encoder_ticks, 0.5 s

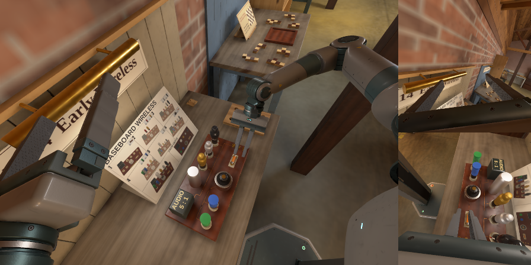R joints 48 74 -64 126 -86 61 -46, 429 -275 130, 0 51 -86, 100 -1 0, 23. L joints 82 45 -52 120 71 -39 -130, 632 34 617, 54 -84 -7, -76 -51 40, 128. Torso joints 830. Base. Camera 377 123 800, 30 -51 -81, -90 -42 -7
2590,2893,1318,3483,1070,2741,1522,23,2977,2555,1461,3414,2854,1599,569,128,830,0,0,2048

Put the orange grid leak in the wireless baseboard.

2638,2965,1373,3606,1135,2781,1600,23,2977,2555,1460,3412,2855,1599,568,128,830,0,0,2048
